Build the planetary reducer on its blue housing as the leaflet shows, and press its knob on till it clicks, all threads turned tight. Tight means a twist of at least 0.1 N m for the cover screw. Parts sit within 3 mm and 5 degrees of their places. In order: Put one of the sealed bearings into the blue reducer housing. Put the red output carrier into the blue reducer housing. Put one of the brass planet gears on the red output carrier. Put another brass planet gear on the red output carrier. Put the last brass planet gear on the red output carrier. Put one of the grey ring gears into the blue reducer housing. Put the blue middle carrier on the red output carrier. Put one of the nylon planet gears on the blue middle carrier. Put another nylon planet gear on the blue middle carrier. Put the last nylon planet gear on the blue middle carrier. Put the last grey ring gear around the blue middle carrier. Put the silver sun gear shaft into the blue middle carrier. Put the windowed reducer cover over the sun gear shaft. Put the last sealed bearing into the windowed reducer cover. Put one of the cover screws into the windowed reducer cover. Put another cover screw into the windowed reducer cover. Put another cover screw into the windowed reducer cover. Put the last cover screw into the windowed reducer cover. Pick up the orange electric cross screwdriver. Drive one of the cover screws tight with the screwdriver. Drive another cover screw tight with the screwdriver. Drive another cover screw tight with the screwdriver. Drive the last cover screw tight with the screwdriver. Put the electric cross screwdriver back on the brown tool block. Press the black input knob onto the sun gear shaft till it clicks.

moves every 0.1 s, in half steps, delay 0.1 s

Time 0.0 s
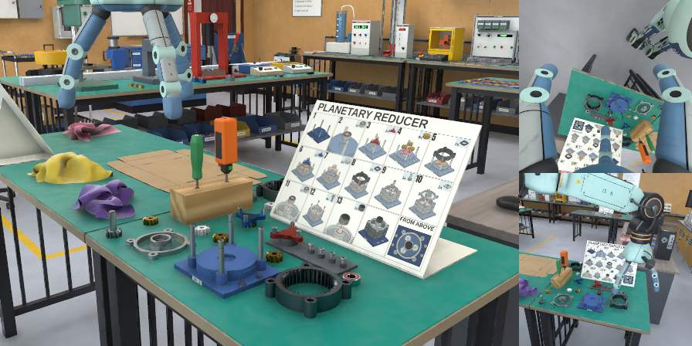C516 R469519398501600500447500585142t500418647i571541647m429541647e389446431

hold
R500494500
R502478500e500480500
R502460502e500458498
R504450502500500498500e498446498
R504450502e498448498
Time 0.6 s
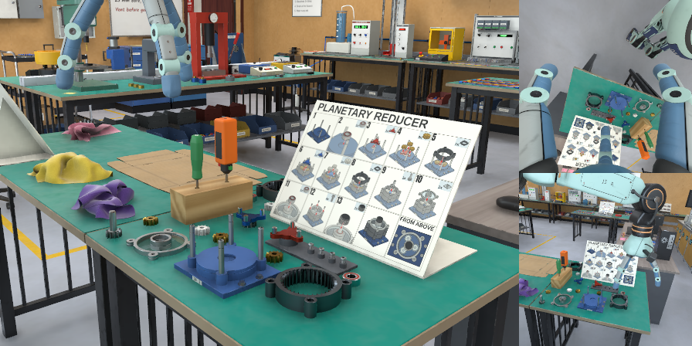C516 R469513399501600500447500585142t500418647i571541647m429541647e389442431

R500456500e500452496
R498466498e500454496
R498482498500500502500e503458494
R498496500
hold
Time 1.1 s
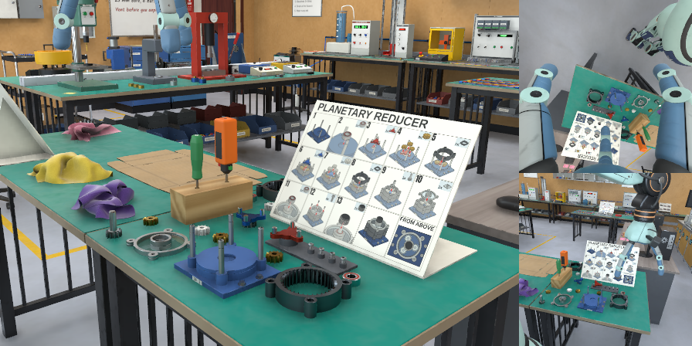C516 R470503398501600501447500585142t500418647i571541647m429541647e389429430

hold
hold
hold
B502499501
B511496506
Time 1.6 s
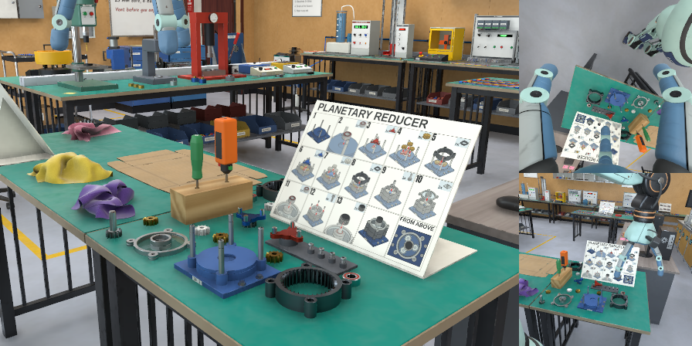C516 R469504398501600500447500585142t500418647i571541647m429541647e389429430

B525490514
B538485522
B548482527
B554480529
B553480529
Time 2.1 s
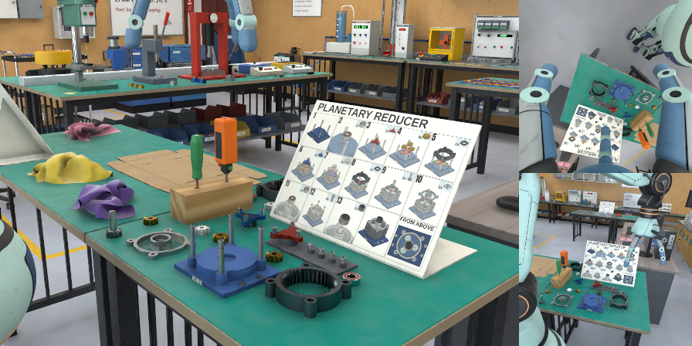C516 R486504407501600501442500581142t500418647i571541647m429541647e404429434

B548482527
B538486522
B525490515
B511496507
hold
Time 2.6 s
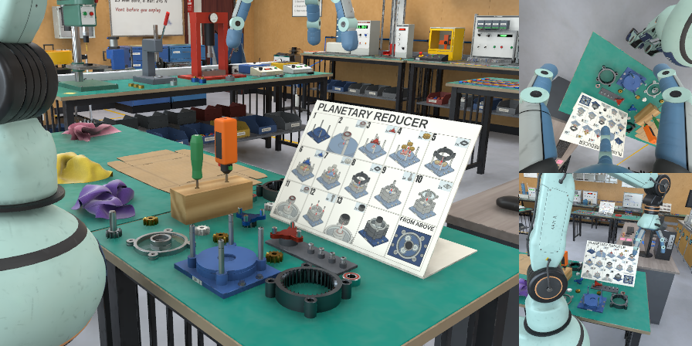C516 R514504425500600500435500576142t500418647i571541647m429541647e429429443

hold
hold
hold
hold
hold
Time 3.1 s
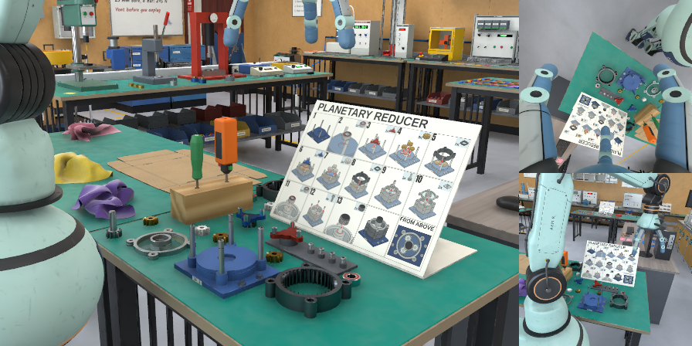C516 R513504424501600501435500576142t500418647i571541647m429541647e428429443

hold
hold
hold
R501504502t500504500i496498500m504498500
R503508505500502500500t500512500i490494500m510494500
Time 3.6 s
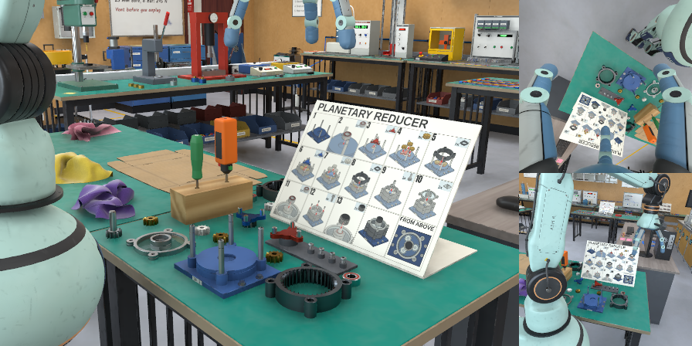C516 R513504424501600501435500576142t500418647i571541647m429541647e429429443

R506516508500504500500i490494500m510494500
R509524513500506500500t500510499i491495499m509495499
R512532518500508500500t500506500i491495500m509495500
R515540521500508500500t500505500i490495500m510495500
R518550526500510500500t500505500i490494500m510494500
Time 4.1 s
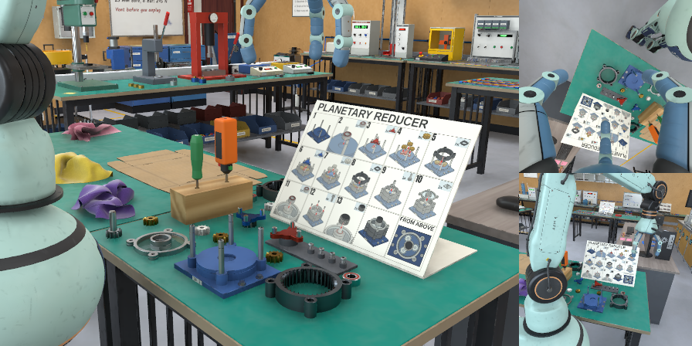C516 R515510427501600500439500579114t500434647i556532647m445532647e431429443

R523556531500514500500t500507500i490494500m510494500
R524562533500516500500t500508500i490494500m510494500
R525566536501516498500t500508500i490494500m510494500
R526568540501518498500t500508500i490494500m510494500
R526566540500518500500t500508500i490494500m510494500
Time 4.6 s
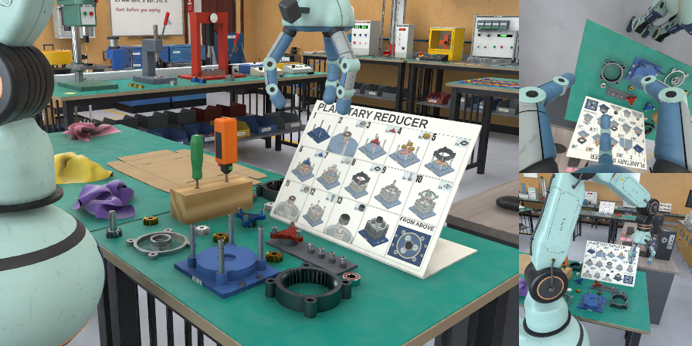C516 R522527436500600500450500587083t500445647i540523647m460523647e440432444

R526566540500516500500t500509500i489494500m511494500
R524566540501514498500t500511500i495497500m505497500
R522566539501514498500t500512500i495497500m505497500
R523568537500514500500t500512500
R525570536500512500500t500503500i495497499m505497499
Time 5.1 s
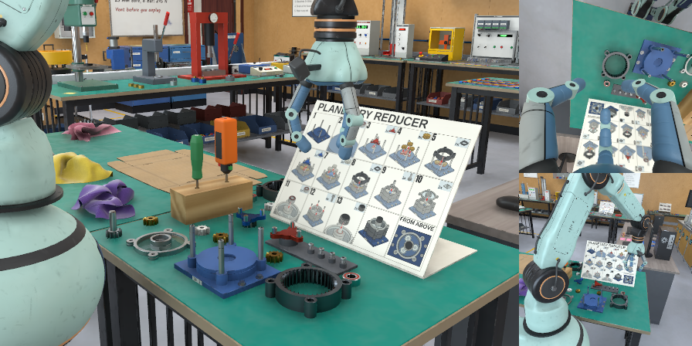C516 R529545447500600500464500593056t500460647i530517647m470517647e453437447

R525570536501510498500t500511497i483490494m517490494
R524570535501508498500t500504499i495497499m505497499
R522572535501508498500t500512497i490494496m510494496
R520572532501508498500t500499502i509505503m491505503
R520570532501508498500
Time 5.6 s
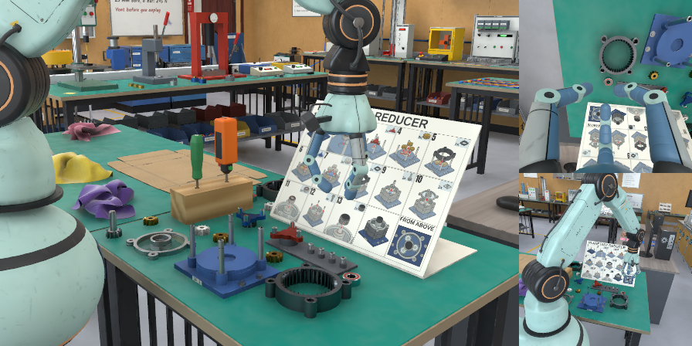C516 R535565457500600500472500596030t500473645i518510644m482510644e467447451

R520572532500508500500t500495502
R519574530500508500500
R519572528502506499500
R516566525502506499500
R513558520501506498500
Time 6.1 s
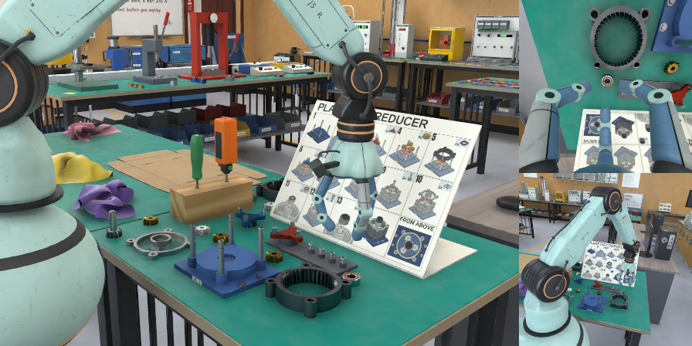C516 R541584465500600500479500598047t500468647i527516647m473516647e479459456

R510550517
R506540510500502500500
R503532505
R503522503
R501514502
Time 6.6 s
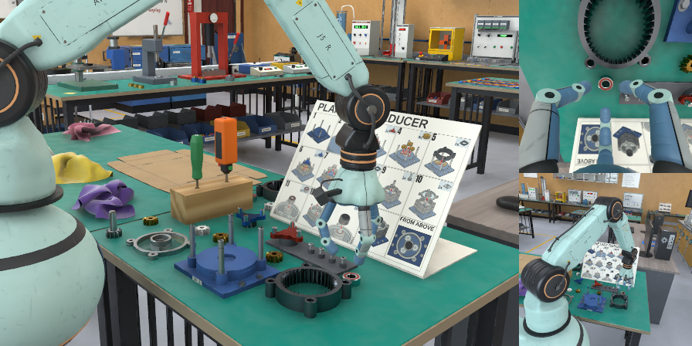C516 R543595468499600500482500598047t500468647i527516647m473516647e486468459

hold
hold
hold
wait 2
R500510500
R500522500
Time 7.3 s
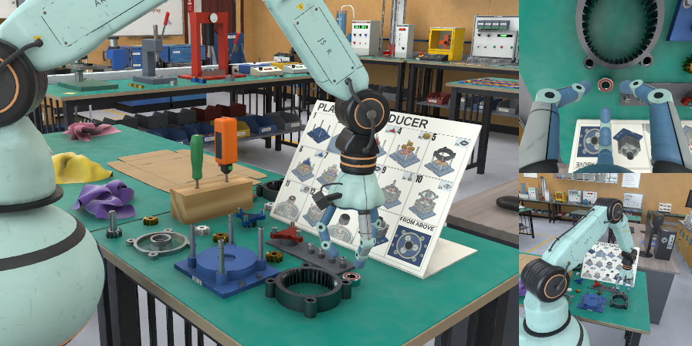C516 R543597468500600500481500598047t500468647i527516647m473516647e486470459

R501536502
R503542503
R501538502
R500526500
R498514499
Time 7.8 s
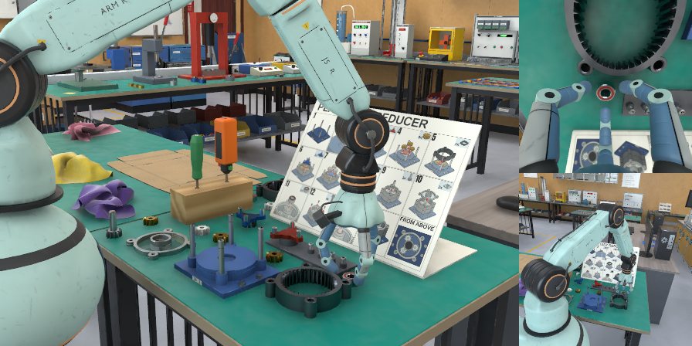C516 R543606468499600500481500598047t500468647i527516647m473516647e490476460

hold
R500500500
Rt500507500i494497500m506497500
Rt500513500i489494500m511494500
Rt500513500i489494500m511494500
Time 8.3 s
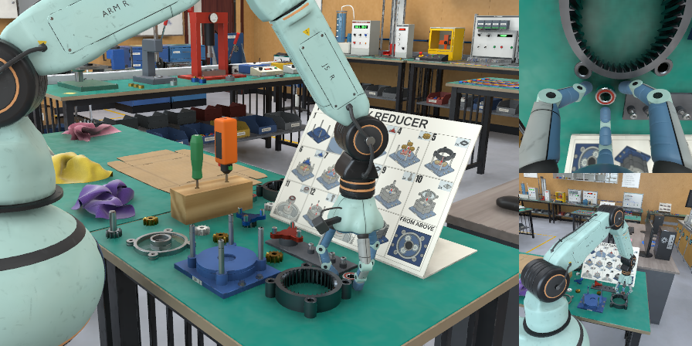C516 R543608468500600500481500598041t500472647i525514647m475514647e490477460

Rt500504498i495497498m505497498
Rt500509495i488493493m512493493
Rt500517491i479488487m521488487
Rt500521490i475486485m525486485
Rt500520490i475486485
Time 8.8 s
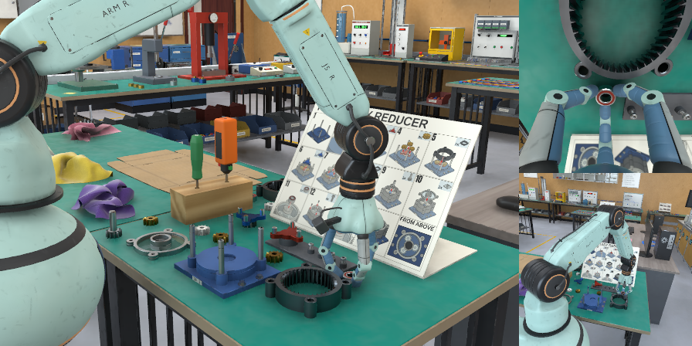C516 R543608468500600500481500598026t500480646i518511646m481510646e490477460

Rm525486485
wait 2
R500490500
R500476500
R496456501
R485440502500498500500
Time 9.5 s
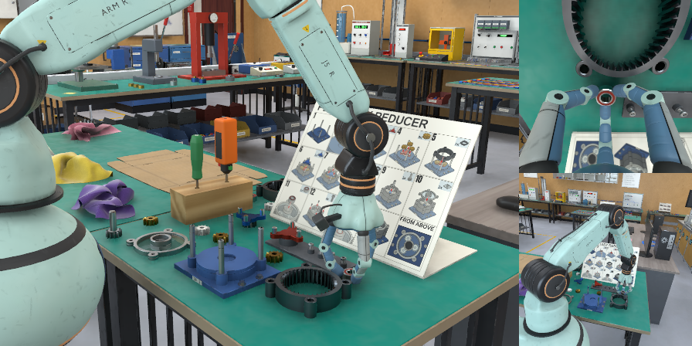C516 R543605468500600500481500598025t500480646i518511645m482510646e489475460

R461426508500494500500
R435420511500490500500
R415426516500484500500
R400434518499482502500
R391448520499478502500
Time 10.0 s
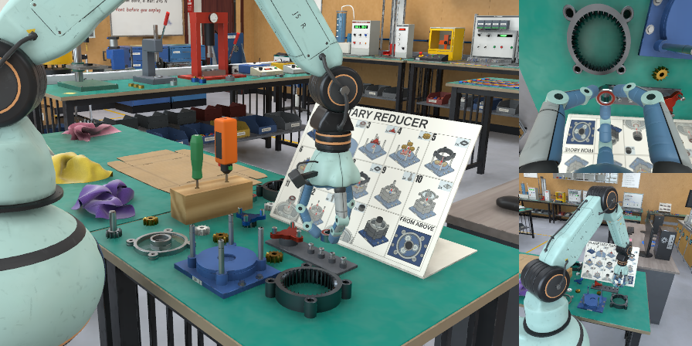C516 R530586471501600500474500597025t500480646i518511645m482510646e476457460

R383464518499476502500
R383490520499474502500
R385514520499472504500
R400536516499476504500
R424552512501482502500
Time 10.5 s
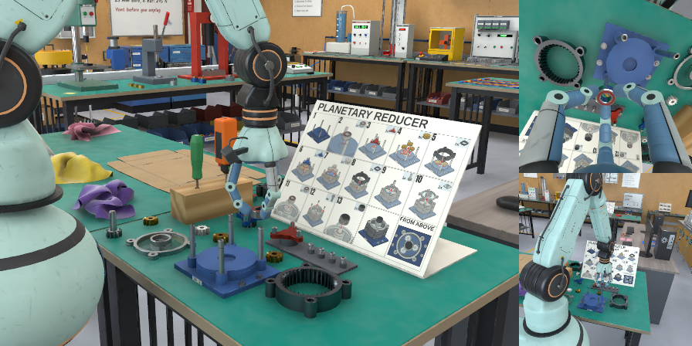C516 R499580477500600499453501588025t500480646i518511645m482510646e458443463

R452562508501488502500
R481562503500494500500
R496546501500498500500
R498528499
R500514500
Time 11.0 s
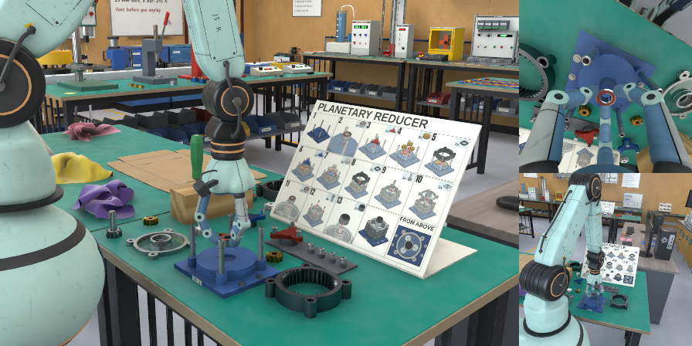C516 R488595479500600499445500583025t500480646i518511645m482510646e464450470

hold
hold
hold
hold
R498504501i476485485m526487485
R496510501
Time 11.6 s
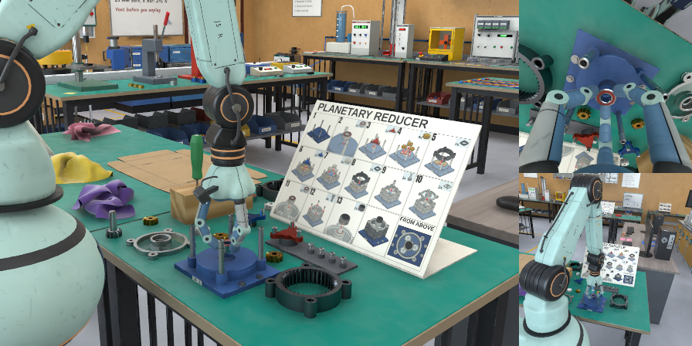C516 R488597479500600500445500583025t500480646i518511645m482510646e465451470

R496516501
R498518501
R499518502
R500516500
hold
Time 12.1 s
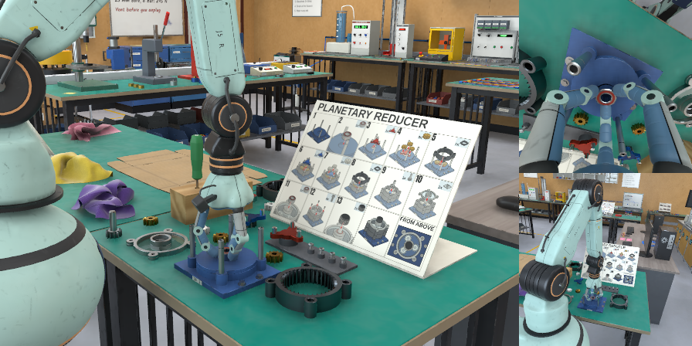C516 R487601479500600499445500583025t500480646i519510646m482511645e468454472

hold
R500502500
R500500500t500514494i480489490m519489490
Rt500505498i493496497m507496497
Rt500499500i501500500m499500500
R500500500t500497500i502501500m498502500
Rt500496500i503502500m497502500
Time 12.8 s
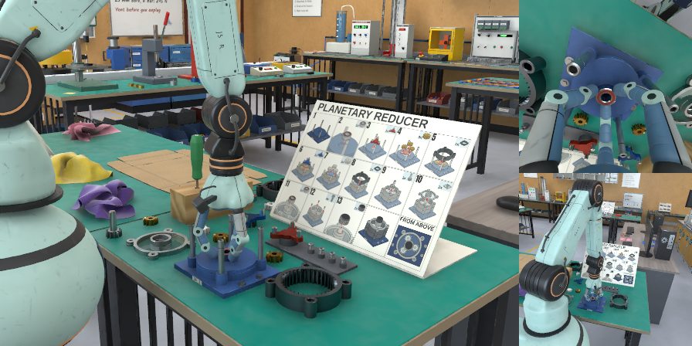C516 R487601479500600500445500583028t500478646i520511646m481511646e468454472

hold
Rm498501500
Ri502501500m498501500
Ri502502500
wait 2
R498490499
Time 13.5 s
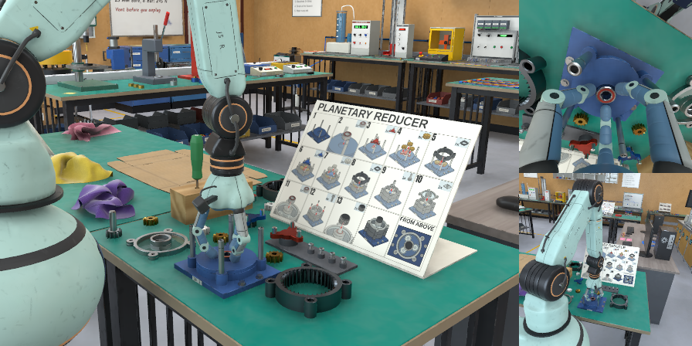C516 R488601479500600500444500583034t500475646i523512646m478513646e468454472

R498478499
R498456499m501500500
R499438502t500494500i505504500m495503500
R505426504500504500500t500491500i507504500m492504500
R510424509500510500500t500491501m492504501
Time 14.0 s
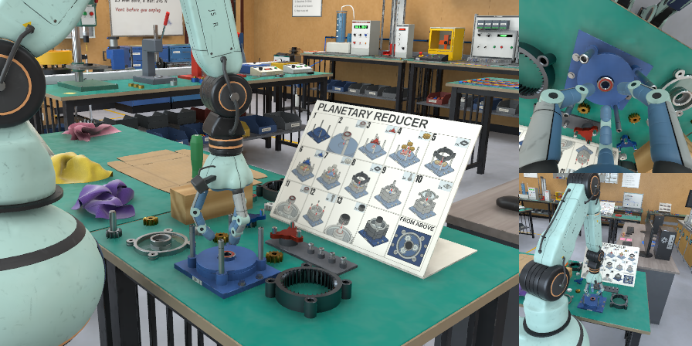C516 R487590479500600500445500583041t500472646i526515646m476515646e462447469

R525430523500524500500
R539442540499538502500
R556460559499550502500t500499500
R571476575498560499500i500501501
R577502583498566499500
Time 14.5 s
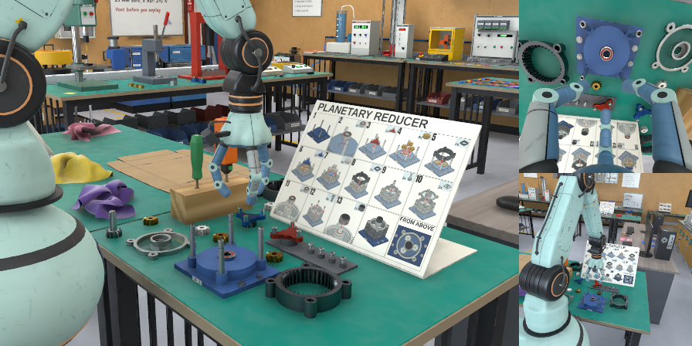C516 R498575490499600500475500597054t500465647i530517646m470518646e452441466

R574528580501564498500
R564552569502558499500
R552564553502550499500
R534566534501536498500
R519562520501524498500
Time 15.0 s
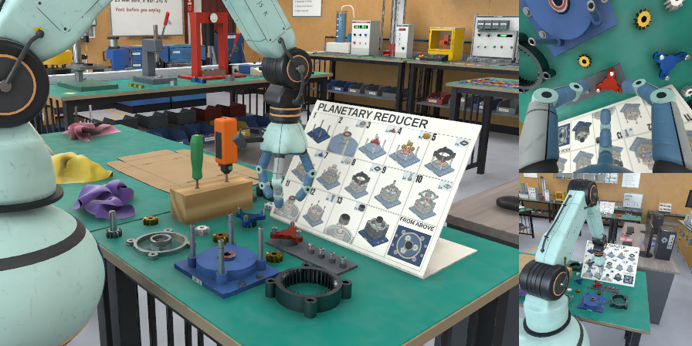C516 R515585508499600499527501596054t500465647i530518647m470518647e466455478

R510546509502512499500
R503528503502504499500
R500514500
hold
hold
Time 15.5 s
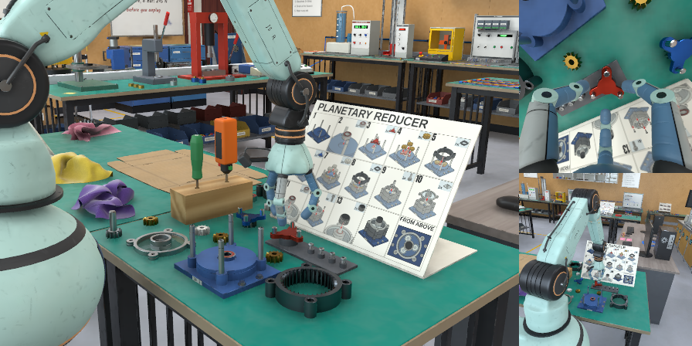C516 R517594510500600500535500594054t500465647i530518647m470518647e471463482

hold
hold
R502510501
R503522503
R503534503
R503538503
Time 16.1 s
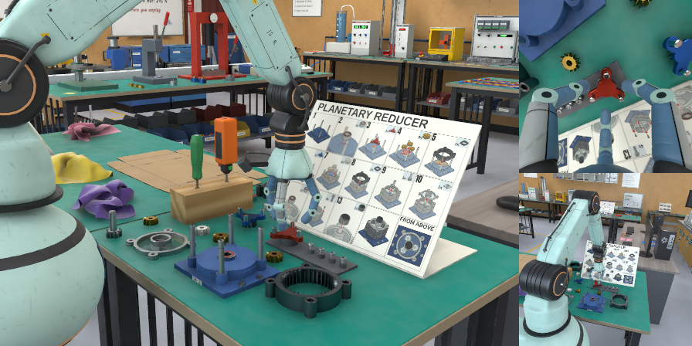C516 R517597510500600500535500594054t500465647i530518647m470518647e473465483

R500536500
R500528500
R500516500
hold
hold
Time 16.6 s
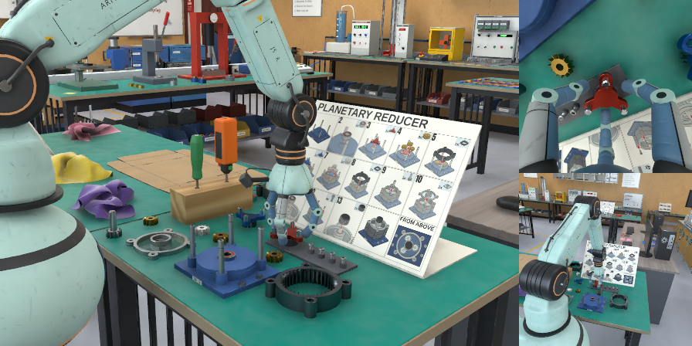C516 R517604510500600500535500594054t500465647i530518647m470518647e476470485

Rt500506500i494496500m505497500
Rt500512500i489493500m510494500
Rt500512500i489493500m510494500
Rt500505500i498499499m504497500
Rt500505498i492495496m507496497
hold
Rt500506498i491495497m508496497
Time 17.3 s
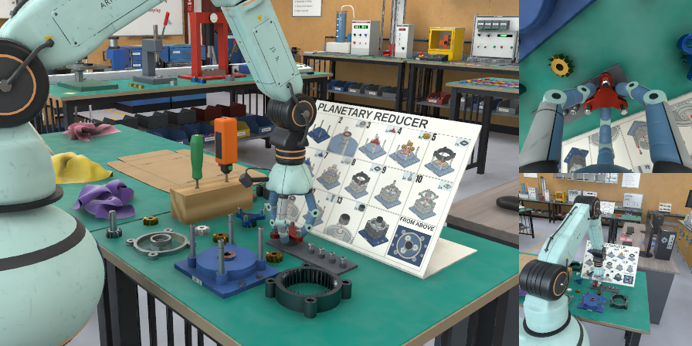C516 R517604510500600500535500594035t500476647i522513647m478513647e476470485

Rt500506498i491495497m508496497
Rt500507498i490495497m509495497
Rt500508497i489494496m510494496
Rt500508497i488493495m511494495
R500498500t500509497i487492495m512493495
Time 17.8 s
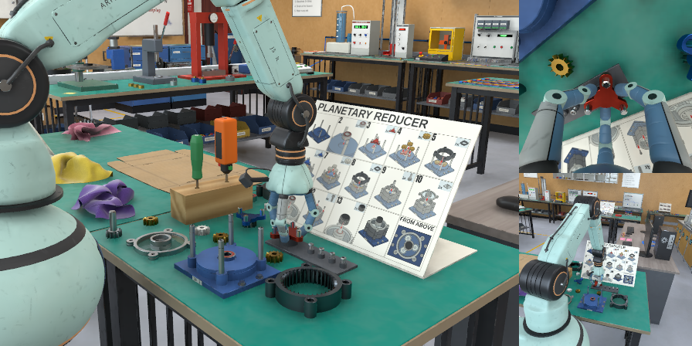C516 R517604510500600500535500594031t500477646i520512646m479512646e476470485

R500490500t500510496i486492494m514493494
R500478500i485492493
R499460498500504500500t500512495i484491492m516492493
R495444495500512500500
R487438486500530500500t500513494i482490491m518491491
